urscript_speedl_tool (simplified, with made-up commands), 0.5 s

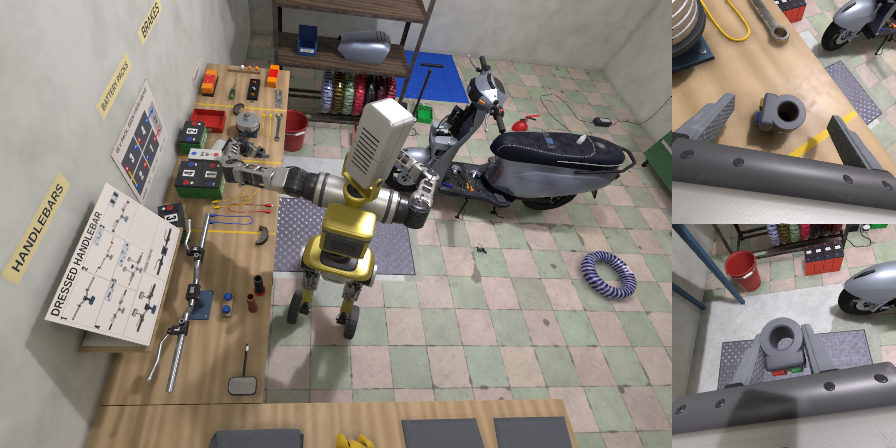R 347 1242 1342, -10 67 74, 99 0 14, 41. L -248 1311 1293, 48 67 57, 77 -1 -64, 110. Base. Camera 1353, 10 83 55, 99 -12 0

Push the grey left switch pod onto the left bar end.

right: speedl(in_tool([0.000, 0.000, 0.000, 0.00, 0.00, 0.00]), a=5)
right: rq_move(252)
left: speedl(in_tool([-0.014, -0.001, 0.037, 0.00, 0.00, 0.00]), a=5)
left: rq_move(0)
set_base([0.000, 0.000, 0.000])
